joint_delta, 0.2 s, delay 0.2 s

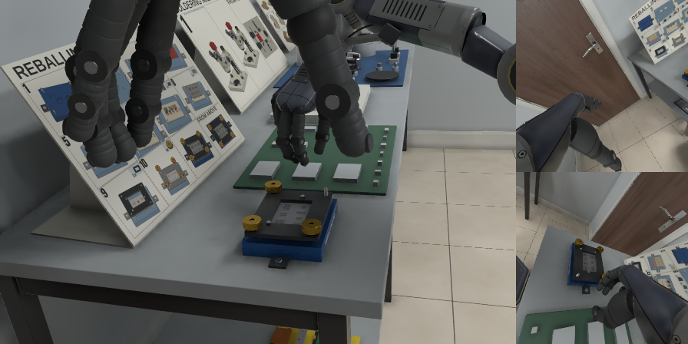R joints 5 13 17 90 33 -95 -78, 439 -218 77, 1 0 -100, 50 87 0, 28, tips 15 26 123, 24 70 125, 6 70 125, -10 40 66, -21 39 60. L joints -36 76 81 135 -47 -107 -85, 362 289 303, 0 0 -100, -100 0 0, 96, tips 15 12 123, 21 -106 124, 4 -106 125, -13 -107 122, -28 -104 102. Torso joints 640. Base. Camera 272 521 390, 30 -86 -41, -95 -29 -9

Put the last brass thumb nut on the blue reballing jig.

R650561553435470387333505t500497500i500501500m500501500r500500500l500500500 B500500500
